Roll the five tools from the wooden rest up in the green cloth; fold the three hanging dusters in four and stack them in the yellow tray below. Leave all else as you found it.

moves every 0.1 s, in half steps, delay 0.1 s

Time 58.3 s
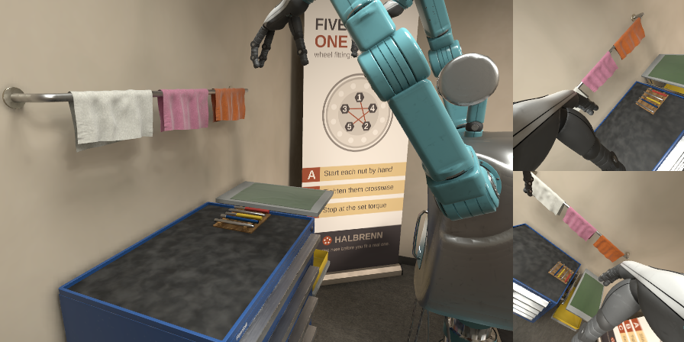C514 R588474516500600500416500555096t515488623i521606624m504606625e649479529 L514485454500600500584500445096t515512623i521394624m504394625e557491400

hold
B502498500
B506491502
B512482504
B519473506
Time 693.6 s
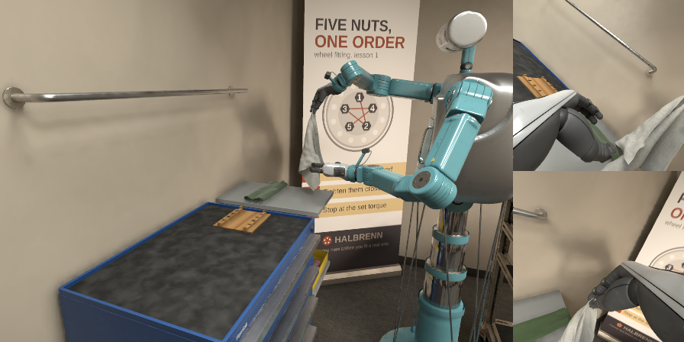C514 R562524615456589510486482597000t514544625i522550626m507552627e636498636 L565576581470508595595502530050t515486624i521421626m504421625e621570476

R499500503501528497500e493474455 L515502524502478499500
R499500503500530500500e495480454 L515500524503480501500
R499500503500528500500e494484452 L515502524503480501500
R499498503500526500500 L512502521503480501500
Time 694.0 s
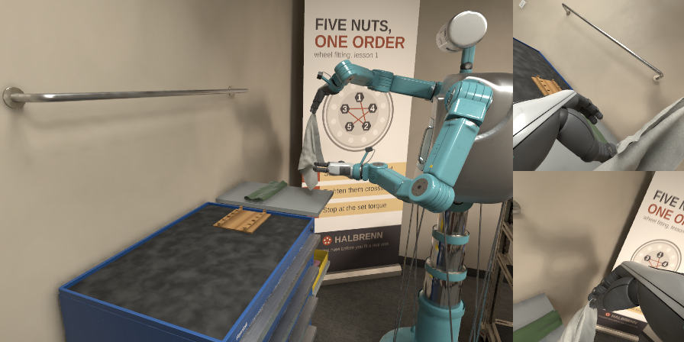C514 R562524616459589519507482598000t514544625i522550626m507552627e635493626 L568576586455506589589501545050t515486624i521421626m504421625e626577486

R499500503500524500500 L512502521503482501500
R499502503500522500500e498494457 L510502517502484499500
R498500501500520500500 L509500516502486499500
R498498501501516502500 L508500512503490501500
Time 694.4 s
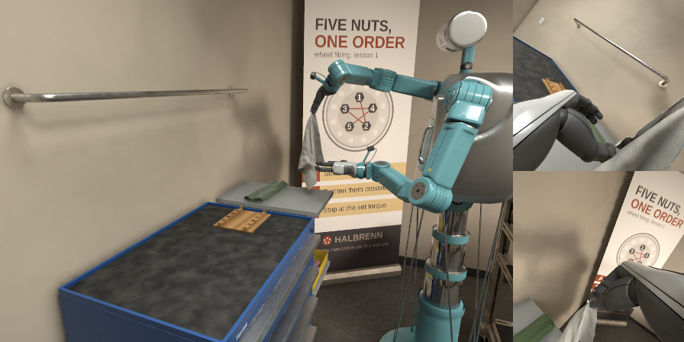C514 R561524617463589526524482595000t514544625i522550626m507552627e634492617 L570577590444505583583501556050t515486624i521421626m504421625e631580496

R500500500501512502500 L507500510503492501500
R501500502500508500500 L505500506500494500500
R500500500500506500500 L502500505500496500500
L502500504500498500500
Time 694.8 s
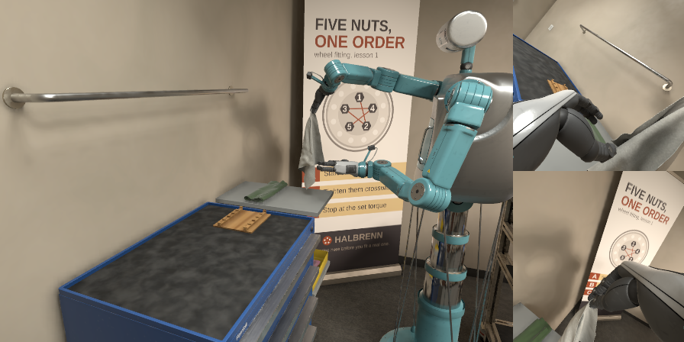C514 R562523617465589529532482593000t514544625i522550626m507552627e634493613 L571576591440504580580500561050t515486624i521421626m504421625e633581499

hold
hold
hold
hold
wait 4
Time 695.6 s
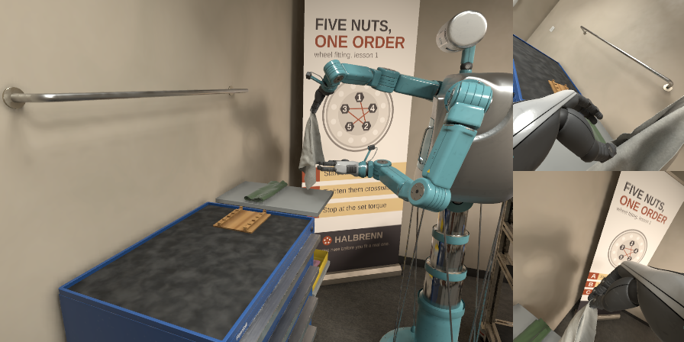C514 R561523617465589529533482593000t514544625i522550626m507552627e634493612 L571576592439504579579500561050t515486624i521421626m504421625e633582500

L498500501t500496500i500504500m500503500
L496500502t500491500i500509500m500509500
L492500506t500488500i500512500m500512500
L490502507t500489500i500508500m500512500
L486502508500498500500t500495500i500506500m500505500
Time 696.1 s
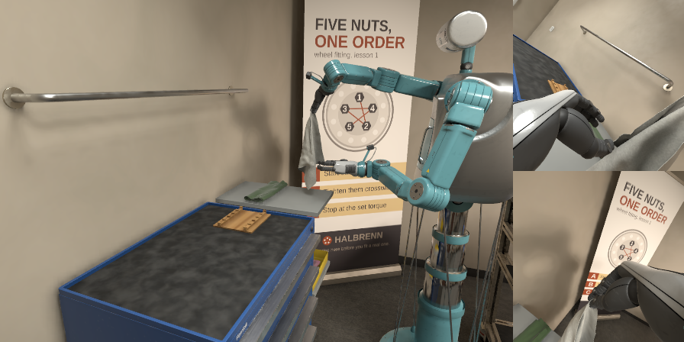C514 R561523617465589529533482593000t514544625i522550626m507552627e634493612 L569577593439504579579500561028t515475624i521432626m504432625e632581501

L485502511t500497500i500504500m500504500
L485502511t500501500i500502500m500501500
L485502511t500496499i500504499m500503499
L483502510t500499500i500501500m500501500
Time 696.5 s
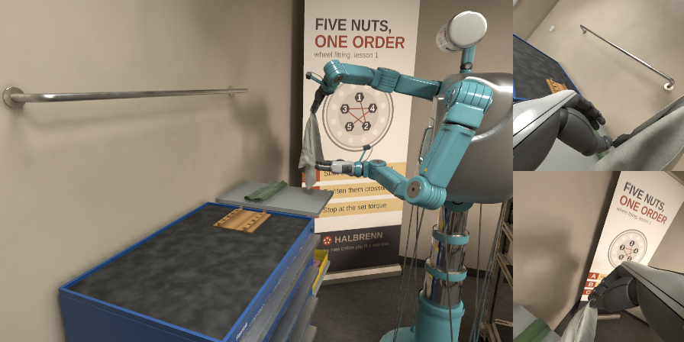C514 R561523617465589529533482593000t514544625i522550626m507552627e634493612 L566577595438504579579500562023t515473624i521436626m504435625e631581504

L483502510502498499500t500498500i500502500m500501500
L485500511t500494499i500504499m500502500
L486500513t500499500i500499500m500499500
L488502512m500499500
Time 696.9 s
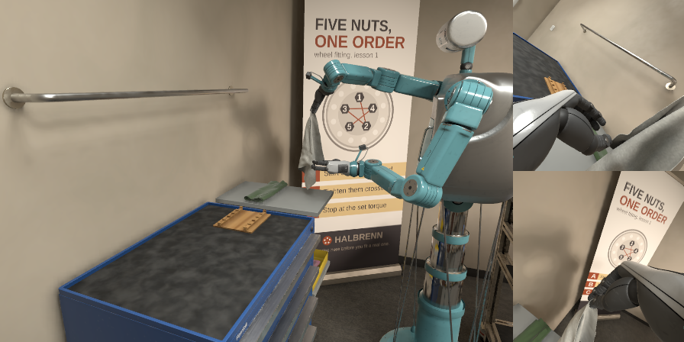C514 R561523617465589529533482593000t514544625i522550626m507552627e634493612 L563577597438503578578500562015t515468624i521439625m504437625e629580507

L487502510
L488500512
L490500511e488494512
L490502511
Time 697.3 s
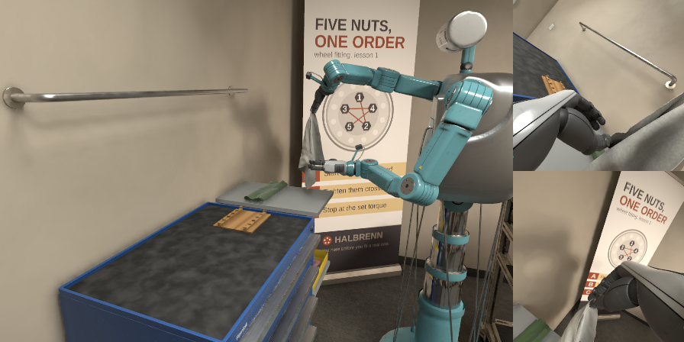C514 R561523617465589529533482593000t514544625i522550626m507552627e634493612 L560577600438503578578500562020t515470624i521436625m504435625e628580510

L490502511
L491500513
L491500513
L492500510
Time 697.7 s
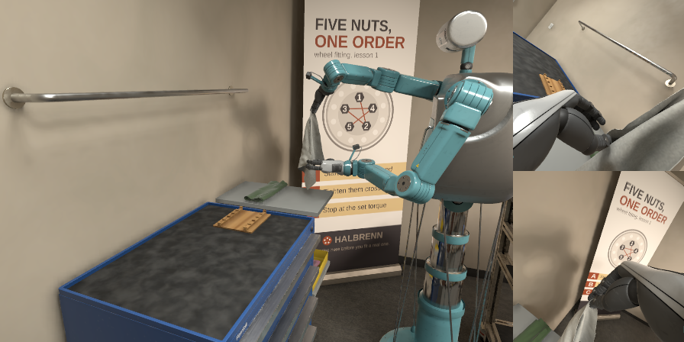C514 R561523617465589529533482593000t514544625i522550626m507552627e634493612 L558578602438503578578500562020t515470624i521436625m504435625e626579513

L493500508
L494500507
hold
hold
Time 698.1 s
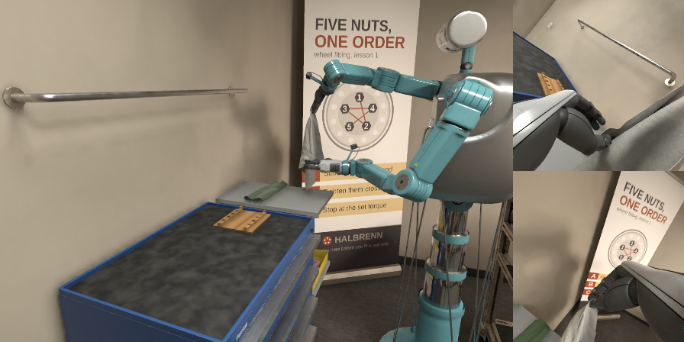C514 R561523617465589529533482593000t514544625i522550626m507552627e634493612 L557578604438503578578500562020t515470624i521436625m504435625e626578514

L500500500
hold
hold
L501500502t500498500i500502500m500503500
L502500504t500497499i500503499m500501499
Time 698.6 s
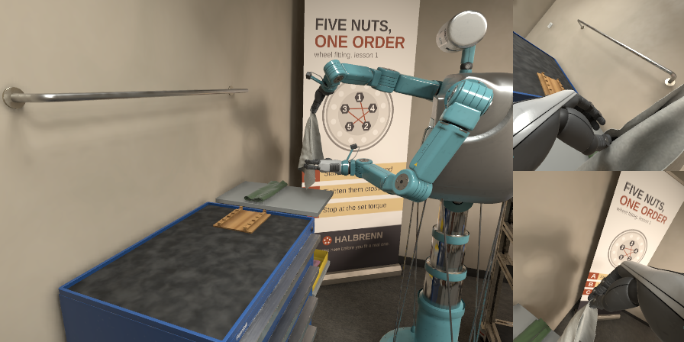C514 R561523617465589529533482593000t514544625i522550626m507552627e634493612 L557578604438503578578500562019t515470624i521436625m504436625e626578514

L502500504t500499500i500502500m500502500
L502500504t500497500i500505500m500504500
L502500504t500498501
L502500504i500505500m500505500
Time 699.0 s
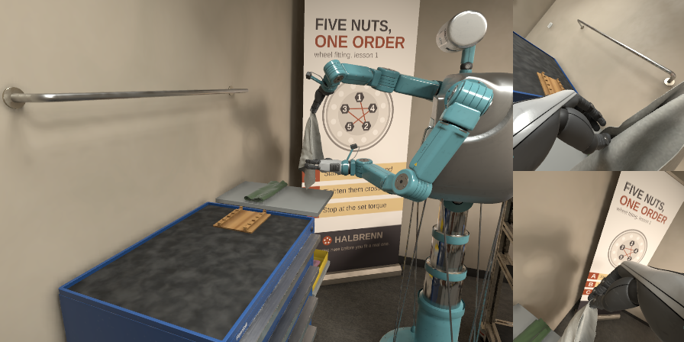C514 R561523617465589529533482593000t514544625i522550626m507552627e634493612 L557578605438503578578500562012t515467624i521441625m504440625e626578515

Lt500497500
Lt500495499i500504499
Lt501490497i500507498m500503499
L501500502t500496500i500505500m500504500
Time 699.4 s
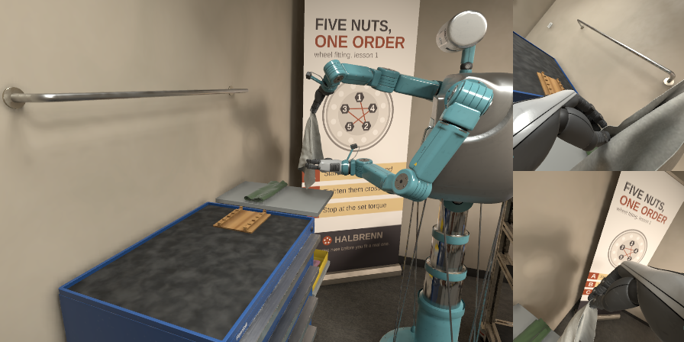C514 R561523617465589529533482593000t514544625i522550626m507552627e634493612 L557578605438503578578500562003t516462623i521446625m504443625e626578515

Lm500504500
Lt499499501i500503501m500504501
Lt499496500i500505499m500505500
Lt500495500i500506499m500505500
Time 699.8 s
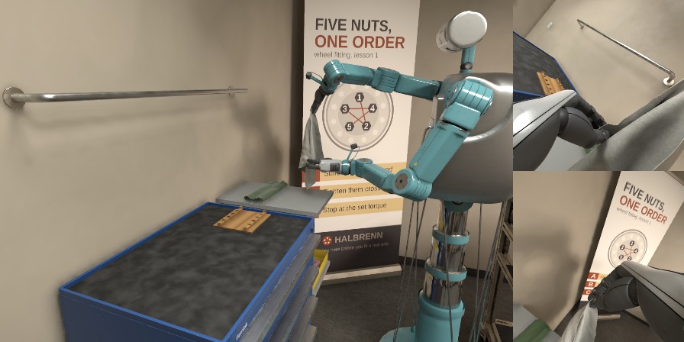C514 R561523617465589529533482593000t514544625i522550626m507552627e634493612 L558578605438503578578500562000t515462625i521448626m504448626e626578516

Lt500493499m500506499
Lt501488496i499510497m500504498
Lt502476491i498516493m501507496
Lt503468486i497521490m501509495
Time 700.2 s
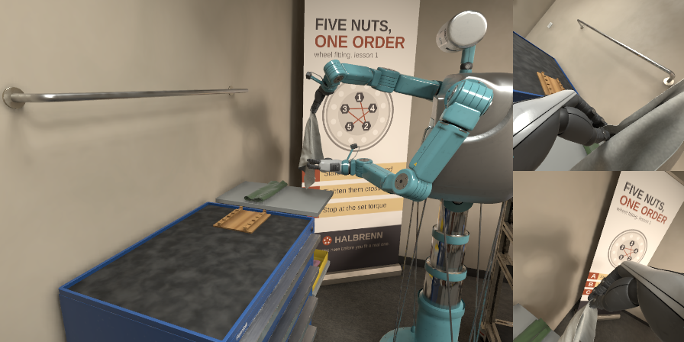C514 R561523617465589529533482593000t514544625i522550626m507552627e634493612 L558578605438503578578500562000t515462625i522449626m504452625e626578516

Lt503469486
hold
hold
hold
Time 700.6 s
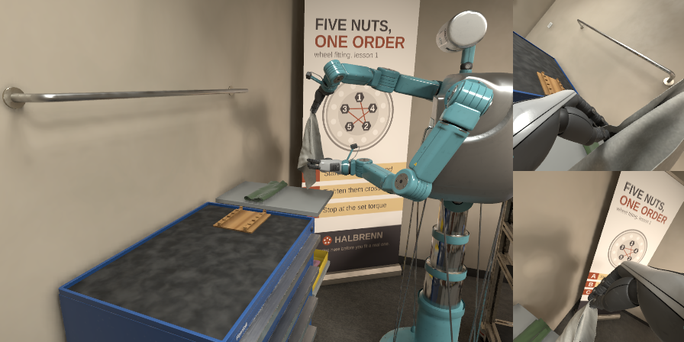C514 R561523617465589529533482593000t514544625i522550626m507552627e634493612 L558578605438503578578500562000t516461625i522449626m504454624e626578516

hold
hold
hold
hold
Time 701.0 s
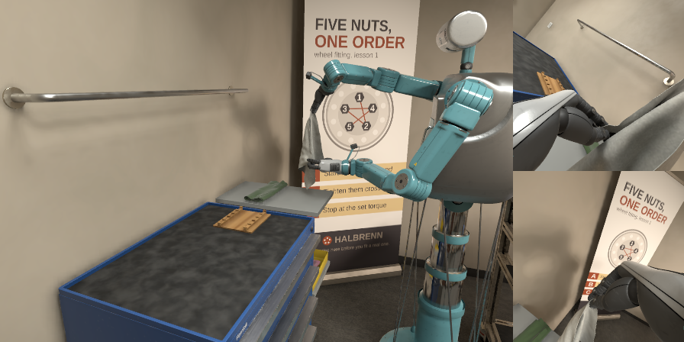C514 R561523617465589529533482593000t514544625i522550626m507552627e634493612 L558578605438503578578500562000t515461625i522449626m504454624e626578516

hold
hold
hold
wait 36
Le493498499
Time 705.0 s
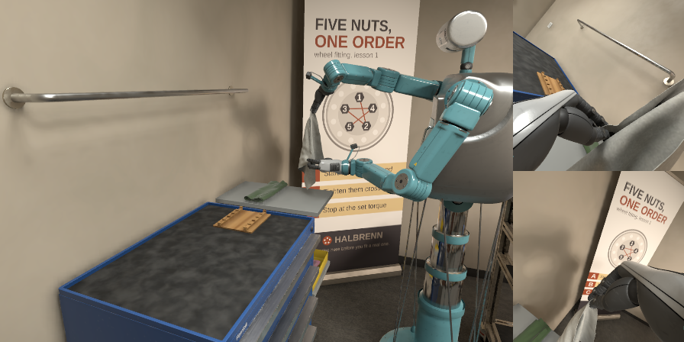C514 R561523617465589529533482593000t514544625i522550626m507552627e634493612 L558578605438503578578500562000t516460625i522448626m504454624e626578516

Le476490495
Le462482493
Le455478494
L500500500e458476495
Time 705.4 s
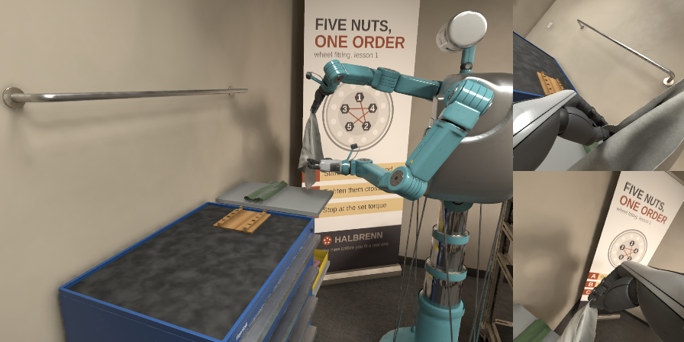C514 R561523617465589529533482593000t514544625i522550626m507552627e634493612 L558578605438503578578500562000t516460625i522448626m504454624e619575514

R501500502500498500500 L499500498500502500500e471482493
R501500502500496500500 L499498498498506501500
R502502504499492498500 L498498496497510499500
R503502503498488501500 L498498495497514499500
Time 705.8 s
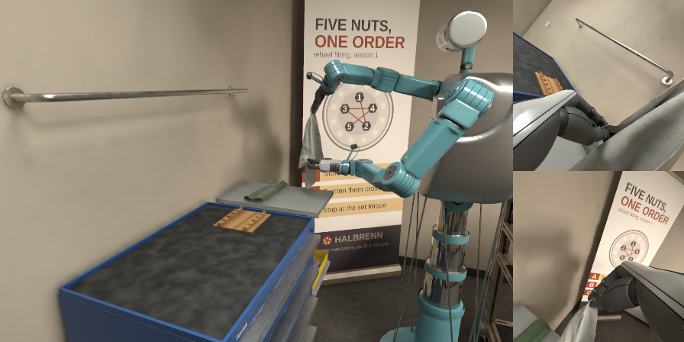C514 R562524618465589528529482594000t514544625i522550626m507552627e634493615 L558577605441504580581500559000t516460625i522448626m504454624e615573512

R503502503498482501500e507486550 L496498491497518499500
R504504505500478500500 L496496491498524501500
R504504505500474500500 L493496490498528501500
R504504505500472500500 L492496488497530499500
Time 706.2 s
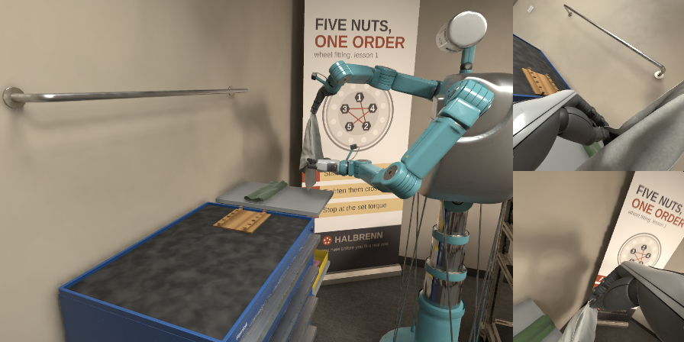C514 R562524618460589522514482597000t514544625i522550626m507552627e635491626 L557577603455505589589501545000t516460625i523448626m504454624e611570503

R505504506499472498500 L492494488496530500500
R503504507497470499500 L492494488496532500500
R505504506498470501500 L492496488496532500500
R505506506500470500500 L492494488496532502500
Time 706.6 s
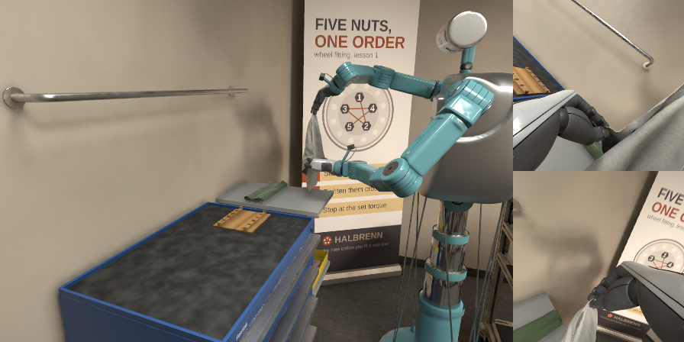C514 R563525619456589512493483598000t514544625i522550625m507552627e638490638 L556576601476508597597502524000t516460625i523448626m504454624e606564492

R505506506500470500500e520496548 L493494485496532502500
R505506506500470500500e521496547 L492494486494532501500
R505506506500470500500e523496547 L492494486494532501500
R506506508498470501500 L492492486495530502500
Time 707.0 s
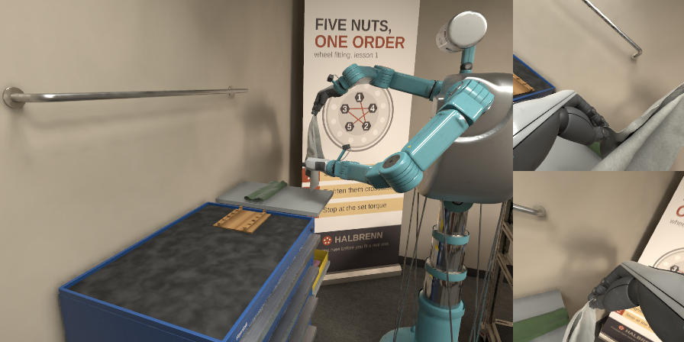C514 R564527620454589503472483594000t514544625i522550625m507552627e643489648 L556575599499511599600503501000t516460625i523448626m504454624e602558485

R506506508498470501500 L492492486495530502500
R506508508500470500500 L492492486493532503500
R505508506500470500500 L492492486493532503500
R505508506498470501500 L491494484491528504500
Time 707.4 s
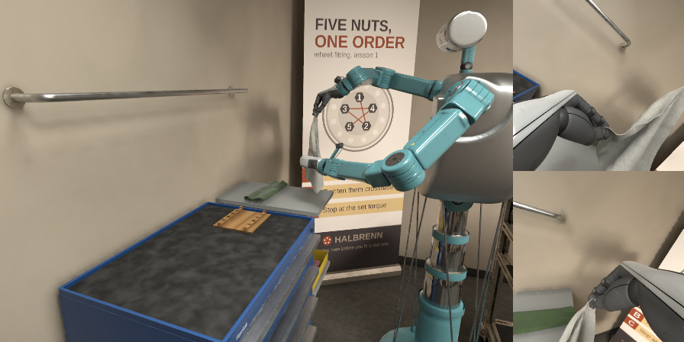C514 R565528621455589492452483586000t514544625i522550626m507552627e648491658 L555573596521516596597505478000t516460625i523448626m504455624e604559483

R505508506498472501500 L494494483488524503500
R506510508500474500500 L495488485487522506500
R505512506500476500500 L493484485484516507500
R507514506498478501500e523508527 L495482485480512509500
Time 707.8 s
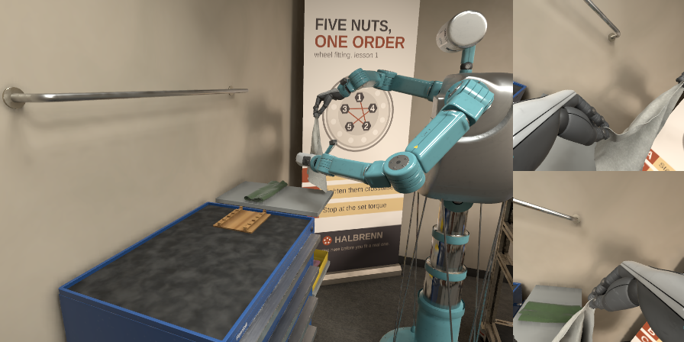C514 R567530622457589483436483575000t514544625i522550626m507552627e653494665 L554571592534527590593506463000t516460625i523448626m504455624e602557482

R507514506498478501500 L497482484477506513500e468444473
R507516506498480501500 L496482482475502513500
R507516506498482501500 L498478481473500514500
R506518504500482500500 L498478481472498515500
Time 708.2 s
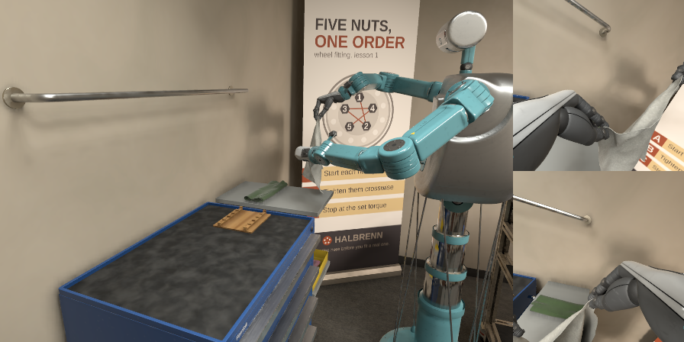C514 R568534623459588476426483565000t514544625i522550625m507552627e658496670 L553568588533545583591508459000t516460625i523448626m504455624e595543476

R506516504500482500500 L498480481472498515500
R506516504498482501500 L497480484472498515500
R508518503498484501500 L497480484472496515500
R506518504498486501500 L498478486474496516500
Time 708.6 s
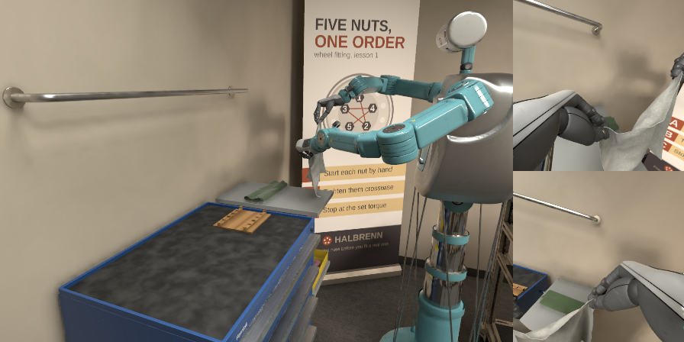C514 R570537623462588471418483555000t514544625i522550625m507552627e662499674 L552565584525565572591510459000t516460625i523448626m504455623e593535473

R505518502498486501500 L500478485474498516500
R504520500500488500500 L501478487472498515500
R505520498500490500500 L501476488472496515500e487468506
R505520498498492501500 L502476490472496515500e487472510
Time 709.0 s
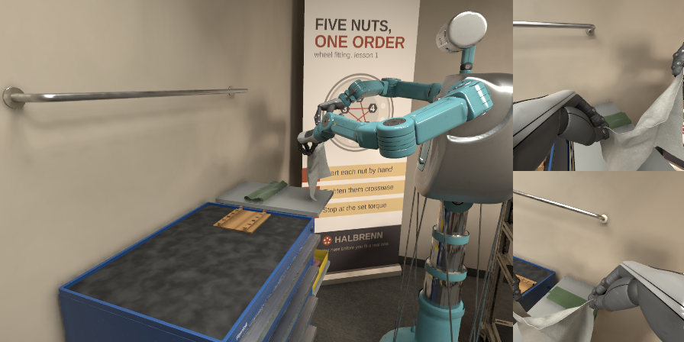C514 R571541623465588467414483547000t514544625i522550625m507552627e664502676 L552560581515580558591512460000t516460625i523448626m504455623e591530474

R504522498498494501500 L502478490472496517500e488476512
R505524496500494500500 L501478493472496517500
R504522494500496500500 L501476493472496515500
R504522494498496501500 L503476492473496514500
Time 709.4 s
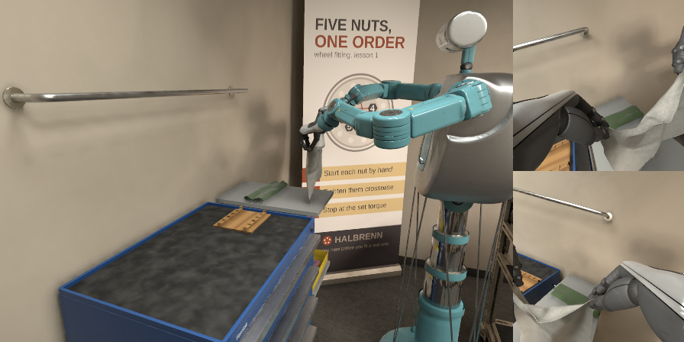C514 R572546622466587465412483544000t514544625i522550625m507552627e665505677 L552556578503591541590515460000t516460625i523448626m504456623e589525477

R502520495498496501500 L503480492475496513500
R503518497500496500500 L504482494477496513500
R503516497500496500500e500504500 L502484495481498511500
R501512497e500500500 L501488497484498509500
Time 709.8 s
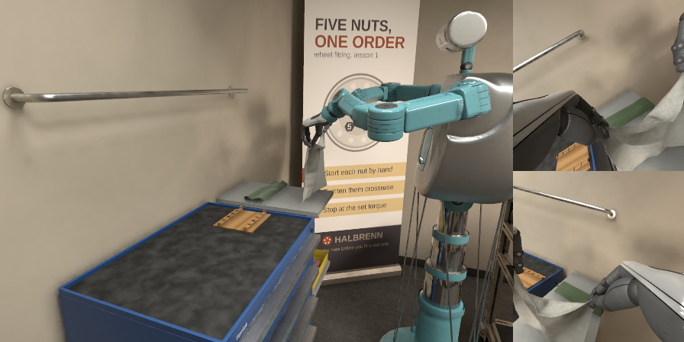C514 R572550621467587464411483541000t514544625i522550625m507552627e665507677 L552552576494596526590517460000t516460625i523448626m504456623e586522481

R502506499 L501492497488498508500
R502506499500498500500 L501494497493498503500
L500496500496500502500
hold
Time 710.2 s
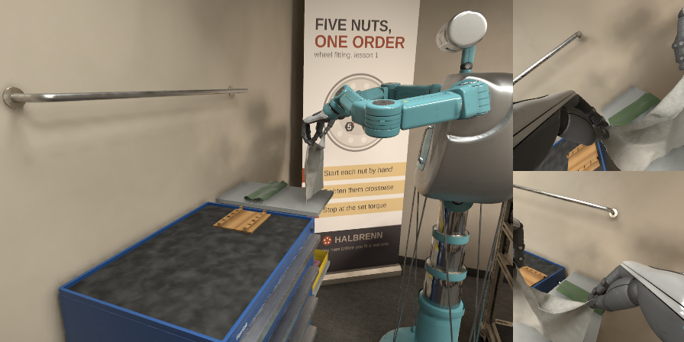C514 R573551621467587463410483540000t514544625i522550625m507552627e665507677 L552551575490597520590517460000t516460625i523448626m504456623e586520483

hold
hold
hold
hold
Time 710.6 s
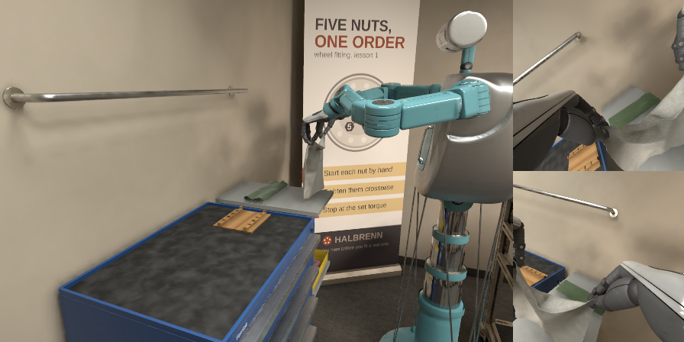C514 R573551621467587463410483540000t514544625i522550625m507552627e665507677 L552551575490598520590518460000t516460625i523448626m504456623e585520483

hold
hold
hold
hold
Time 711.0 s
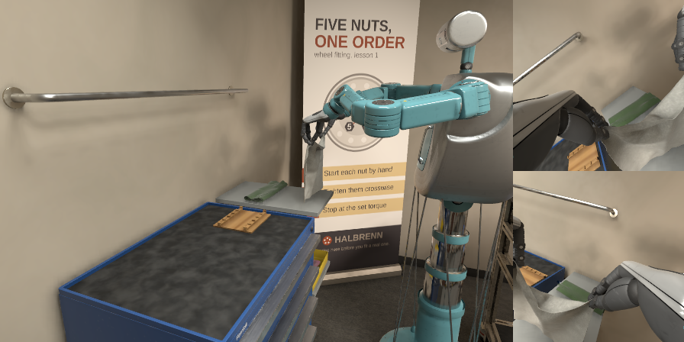C514 R573551621467587463410483540000t514544625i522550625m507552627e665507677 L552551575490598520590518460000t516460625i523448626m504456623e585520483

hold
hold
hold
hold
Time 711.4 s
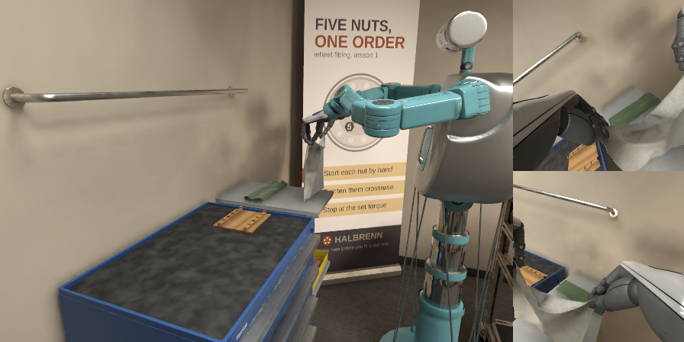C514 R573551621467587463410483540000t514544625i522550625m507552627e665507677 L552551575490598520590518460000t516460625i523448626m504456623e585520483

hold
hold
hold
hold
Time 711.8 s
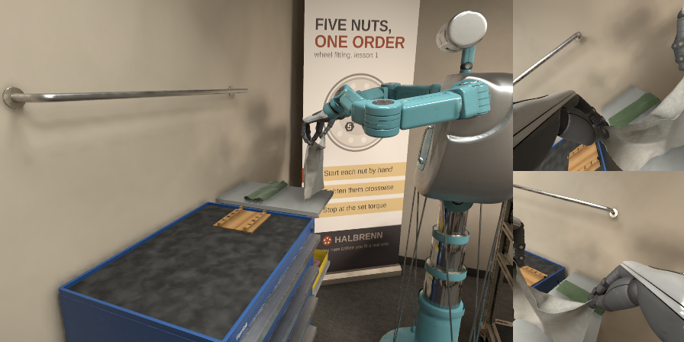C514 R573551621467587463410483540000t514544625i522550625m507552627e665507677 L552551575490598520590518460000t516460625i523448626m504456623e585520483

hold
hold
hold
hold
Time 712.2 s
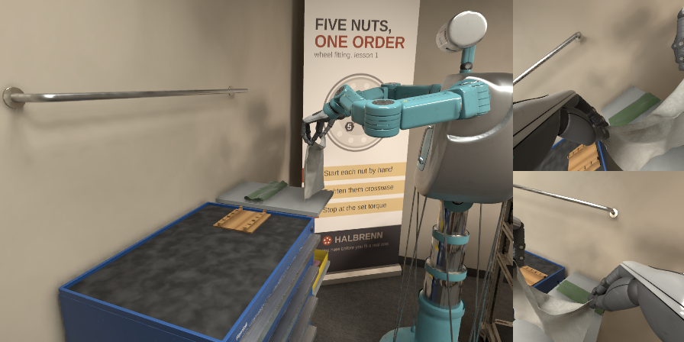C514 R573551621467587463410483540000t514544625i522550625m507552627e665507677 L552551575490598520590518460000t516460625i523448626m504456623e585520483

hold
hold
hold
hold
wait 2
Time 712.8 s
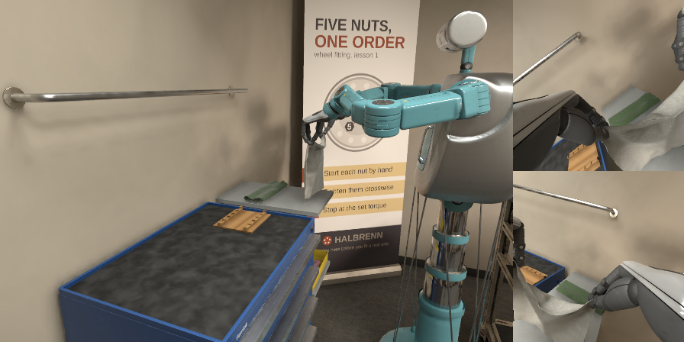C514 R573551621467587463410483540000t514544625i522550625m507552627e665507677 L552551575490598520590518460000t516460625i523448626m504456623e585520483

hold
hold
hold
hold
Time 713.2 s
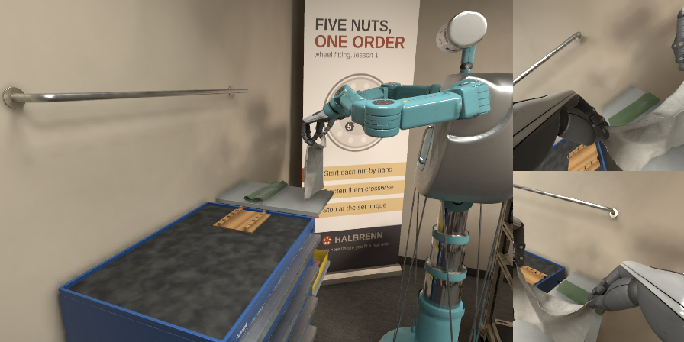C514 R573551621467587463410483540000t514544625i522550625m507552627e665507677 L552551575490598520590518460000t516460625i523448626m504456623e585520483

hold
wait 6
L502502499
R501500502498500501500 L501502497
L500502496499500498500
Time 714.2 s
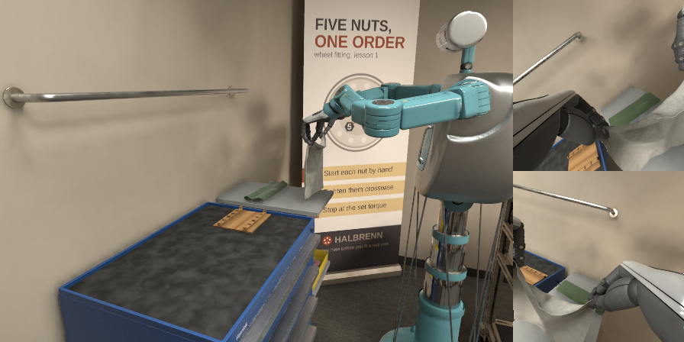C514 R573551621467587463410483540000t514544625i522550625m507552627e666508678 L552551575490598520590517460000t516460625i523448626m504456623e586520483

R503500501498500501500 L498502496
R503500503496500500500 L498504496499500498500
R504500505496500500500 L500506496499500498500
R504500505496500500500 L502506495499500498500
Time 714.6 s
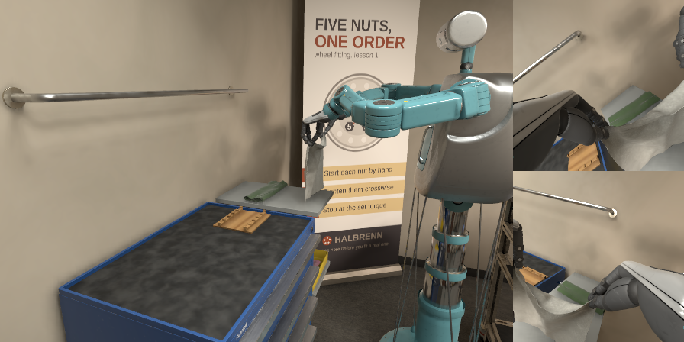C514 R573551622467586461410484541000t514544625i522550625m507552627e667508678 L552552574491598519590516459000t516460625i523448626m504456623e586521482

R503500503496498500500 L499506494499500498500
R500504504494498501500 L498510495498500496500
R499506507496500500500 L494512496
R496510506496500500500 L493514499499500498500
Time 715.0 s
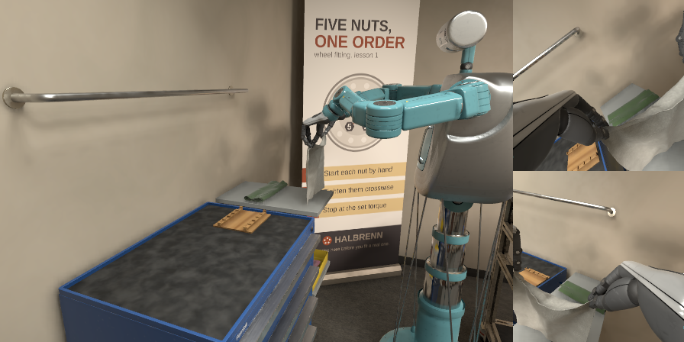C514 R574552622467584458410485541000t514544625i522550625m507552627e668509679 L552553573493598519590514459000t516460625i523448626m504456623e586521482

R492512506497500499500 L489516500499500498500
R488516508497500499500 L486518504
R484518507499500498500 L483518506499500498500
R480520509499500498500 L482518508
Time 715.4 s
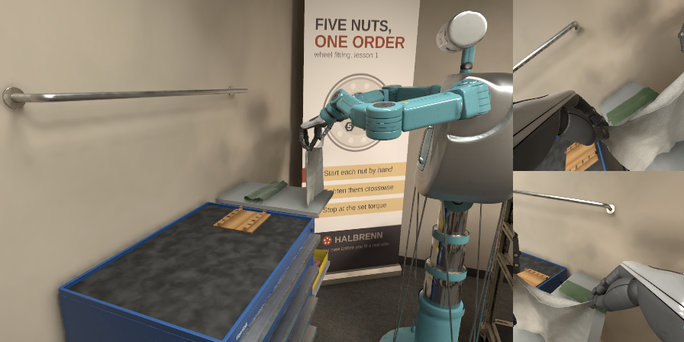C514 R572554624468584456410487541000t514544625i522550625m507552627e667511679 L549557574494598518590513459000t516460625i523448626m504456623e586523483

R480518509499500498500 L480520509499500498500
R478518510499500498500 L478520510499500498500
R478518510 L476520511499500498500
R478520510 L476520511
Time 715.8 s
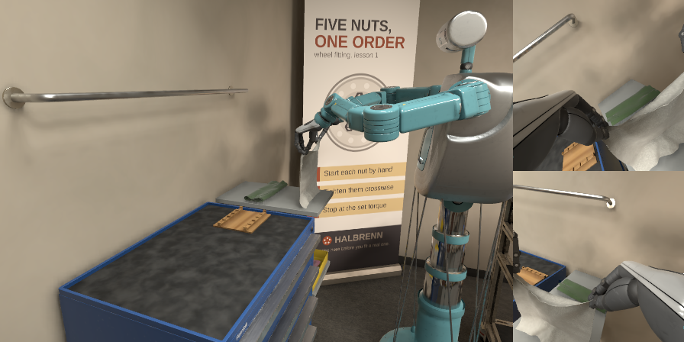C514 R567558626469584456410488541000t514544625i522550625m507552627e665512677 L545561575496598517591511459000t516460625i523448626m504456623e585524486

R478520510 L478520510
R476520511e487502491 L478520510
R476520511 L478520510
R478520510 L477520508
